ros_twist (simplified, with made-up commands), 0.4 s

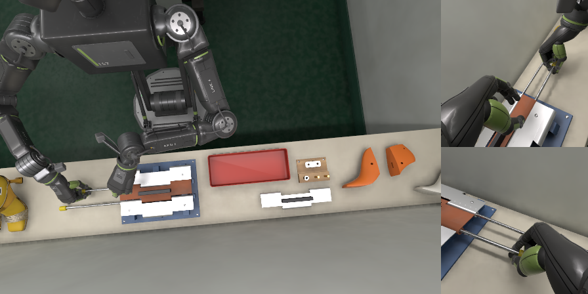R 501 -221 892, -1 40 -92, 100 0 -1, 0, tips 10 44 120, 18 47 122, 6 46 62, -10 43 56, -22 41 51. L 481 -51 981, 14 -13 -98, -82 54 -18, 29, tips 15 -25 125, 24 -69 126, 7 -69 125, -10 -40 66, -21 -39 60. Base. Camera 470 295 1861, -9 1 -100, 9 100 0

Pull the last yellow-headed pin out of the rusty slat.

right_twist: {linear: {x: 0.001, y: -0.144, z: -0.001}, angular: {x: -0.05, y: 0.00, z: 0.00}}
right_gripper: {position: 0.000}
right_thumb: {thumb_x: 0.000, thumb_y: 0.000, thumb_z: 0.000}
right_index: {index_x: 0.000, index_y: -0.003, index_z: 0.000}
right_middle: {middle_x: 0.000, middle_y: 0.000, middle_z: -0.003}
right_ring: {ring_x: 0.000, ring_y: 0.000, ring_z: 0.000}
right_little: {little_x: 0.000, little_y: 0.000, little_z: 0.000}
left_twist: {linear: {x: 0.041, y: -0.193, z: -0.054}, angular: {x: 0.06, y: -0.01, z: -0.05}}
left_gripper: {position: 0.029}
left_thumb: {thumb_x: 0.000, thumb_y: 0.000, thumb_z: 0.000}
left_index: {index_x: 0.000, index_y: 0.000, index_z: 0.000}
left_middle: {middle_x: 0.000, middle_y: 0.000, middle_z: 0.000}
left_ring: {ring_x: 0.000, ring_y: 0.000, ring_z: 0.000}
left_little: {little_x: 0.000, little_y: 0.000, little_z: 0.000}
cmd_vel: {linear: {x: 0.000, y: 0.000}, angular: {z: 0.000}}
